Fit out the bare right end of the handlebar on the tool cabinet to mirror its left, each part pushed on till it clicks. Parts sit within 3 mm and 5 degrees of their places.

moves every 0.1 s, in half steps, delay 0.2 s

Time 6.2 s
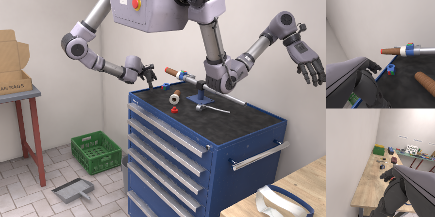C524 R642589537535593513534500406096t515488623i526605624m505606625r484606622l460602603e558594529 L494646656540590518494522403096t515512623i526395624m505394625r484394622l460398603e413580578

hold
R501502498496490498500t500503501i500497501m500496500r500496500l501497501 L512486503502500496500
R505504494490472498500t500507501i499493501m500493500r501493500l501495503 L528466511505502489500
R507512490486454496500t500510501i499490501m500490500r501490500l502493503 L544446515506502481500
R508524486483442494500t500511500i499490500m500489500r501490500l501494503 L553430518508502477500
R507534484479436493500t500511500i499490500m500489500r501489500l501495502 L556422517509502476500
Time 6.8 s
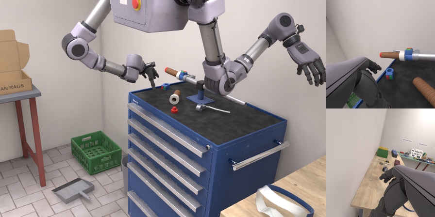C524 R643590536534593514550494413089t515495624i525598626m505600625r485599622l461597606e555596525 L499640658546586520494525403096t515512623i526395624m505394625r484394622l460398603e414581579

R509536484479436493500t500511500i499490500m500489500r501489500l501495502 L555422514509504476500
R509538484479436493500t500511500i499489500m500489500r501489500l502493502 L549424513509504476500
R511538485479434493500t500511500i499490500m500489500r501489500l502491502 L543428511508502477500
R509540484479434493500t500505500i499494500m500493500r501494500l502491501 L532440506508502482500
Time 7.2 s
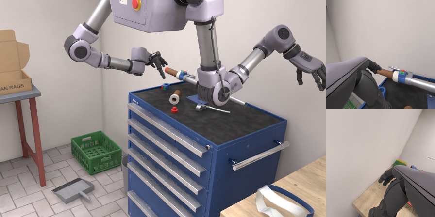C524 R645597533532594514582480446062t515508624i524585626m505586625r486585622l463590608e548599506 L511624662561576523497532405096t515512623i526395624m505394625r484394622l460398603e416583580

R509538484482434492500t501515498i500494499m500496499r500495500l502491500 L527450503507502485500
R509538484481434494500t500499500i500498500m500499500r500499500l500499500 L519466502504502491500
R509538484481436494500t500501500i500497500m500496500r500497500l500499500 L509484500
R508534486483440494500t500503500i500497500m500499500l501497500 L502498501501500498500
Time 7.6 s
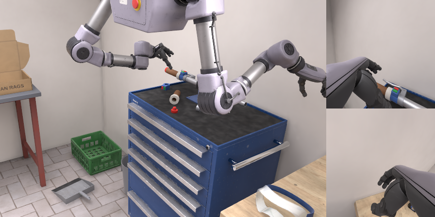C524 R647606530529594515596471493043t516520624i523577625m505578625r486578622l465580609e547595480 L517613663569568526499536407096t515512623i526395624m505394625r484394622l460398603e418585581

R508534488485446495500t502526494i499487497m500494498l501495500
R506522492489462495500t499500500i500499500m500499500r500499500l500500499
Rt499494501l500499500
R501502498500496500500
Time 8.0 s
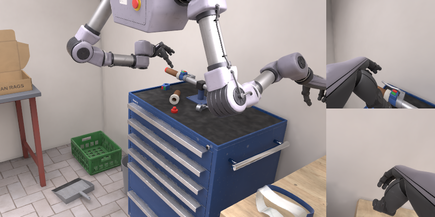C524 R649612528528595514590469531025t516532622i522569624m505574624r487576622l466577609e550587462 L517612663569567526500536407096t515512623i526395624m505394625r484394622l460398603e418585581

hold
hold
R500502500500500500500
B498502503
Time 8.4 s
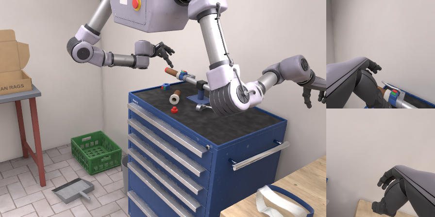C524 R649612528527595515589469533041t515519624i523575625m505575625r487576622l466576609e551586461 L517612663569567526500536407096t515512623i526395624m505394625r484394622l460398603e418585581

R500500500 B492506512
B484511525
B476517538
B469522550
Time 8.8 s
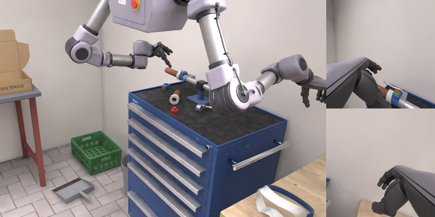C524 R646612533527595516588469536042t515518624i523575625m505575625r487576622l466576609e550586463 L510612664568567528503536407096t515512623i526395624m505394625r484394622l460398603e413585579

B462527559
B456530569
B451533575
B449534578
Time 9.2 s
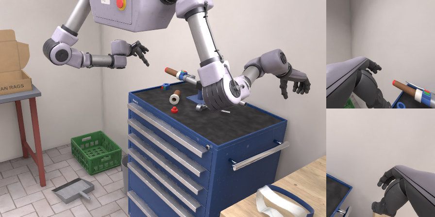C524 R627612558524595520581469550042t515518624i523575625m505575625r487576622l466576609e544586474 L472612664563567539518536408096t515512623i526395624m505394625r484394622l460398603e390585565

B448534580
B449533579
B449533578
B452532574
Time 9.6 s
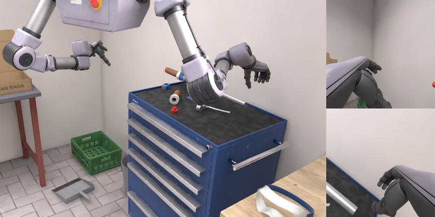C524 R596612587519595525567469567042t515518624i523575625m505575625r487576622l466576609e534586486 L420612655553567552538536415096t515512623i526395624m505394625r484394622l460398603e363585540

B457529566
B462526560
B469522549
B477516537
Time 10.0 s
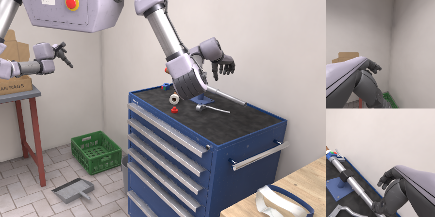C524 R563612605514595528553469579042t515518624i523575625m505575625r487576622l466576609e522586494 L377612637541567561554536424096t515512623i526395624m505394625r484394622l460398603e344585513

B485511524
B493505512
hold
hold
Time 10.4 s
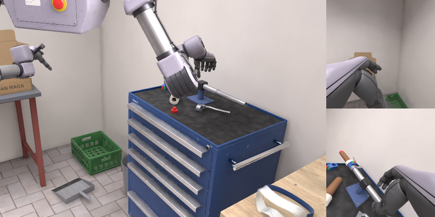C524 R549612610511595529546469583042t515518624i523575625m505575625r487576622l466576609e518586496 L361612628536567565560536429096t515512623i526395624m505394625r484394622l460398603e338585501

hold
hold
hold
hold
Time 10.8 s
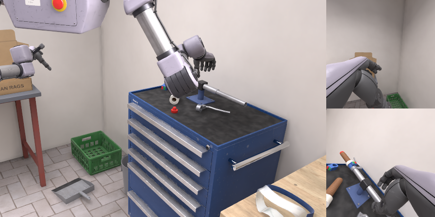C524 R550612610511595529547469583042t515518624i523575625m505575625r487576622l466576609e518586496 L362612628536567565560536429096t515512623i526395624m505394625r484394622l460398603e339585502

R502510501498482495500
R505520502493464490500
R510528502491452485500
R510530502491446485500
R508532501491444485500
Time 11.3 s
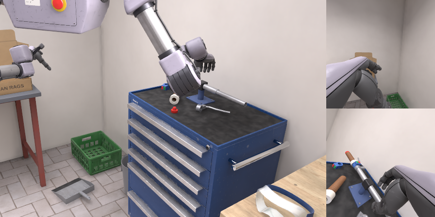C524 R550615611511595528531470590042t515518624i523575625m505575625r487576622l466576609e523582495 L362612628536567565560536429096t515512623i526395624m505394625r484394622l460398603e339585502

R508528501491446485500
R507526503491450485500
R508526501491454487500
R508526501491454487500
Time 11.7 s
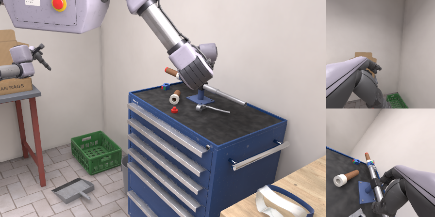C524 R552621611511596526491475596042t515518624i523575625m505575625r487576622l466576609e531576497 L362612628536567565560536429096t515512623i526395624m505394625r484394622l460398603e339585502

R508528501491452487500
R507528503491450487500
R508528501491448487500
R509528500493450486500
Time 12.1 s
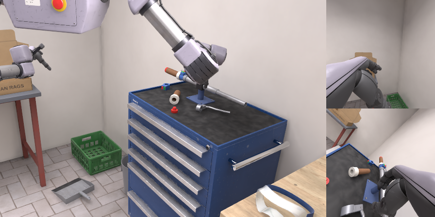C524 R554627611512596524457483589042t515518624i523575625m505575625r487576622l466576609e534575504 L362612628536567565560536429096t515512623i526395624m505394625r484394622l460398603e339585502

R512530499493452486500
R510536498492458488500
R509536500493466490500
R506538501494474493500
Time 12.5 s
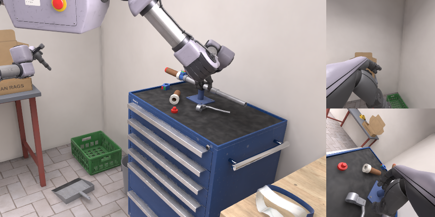C524 R556633611513596523428493569042t515518624i523575625m505575625r487576622l466576609e533577515 L362612628536567565560536429096t515512623i526395624m505394625r484394622l460398603e339585502

R506534501496482494500
R504522502497490497500
R502510501
R500504500
